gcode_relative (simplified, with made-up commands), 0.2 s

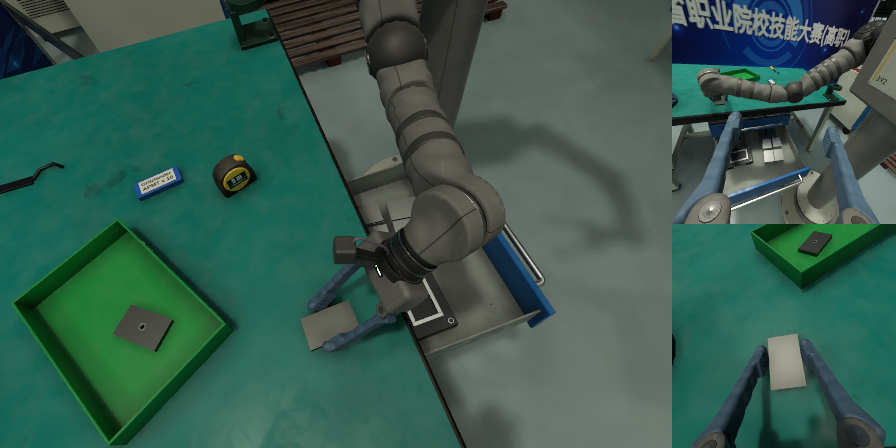R 694 -391 821, 17 -68 -72, -97 -24 0, 48. L 445 123 1096, -22 -93 -30, -97 23 0, 124. Camera 850 -355 1351, -52 0 -85, 13 99 -8

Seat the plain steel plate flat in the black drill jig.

T1 G91 G1 X-0.4 Y0.0 Z20.8 A0.0 B0.1 C1.5 S38.6
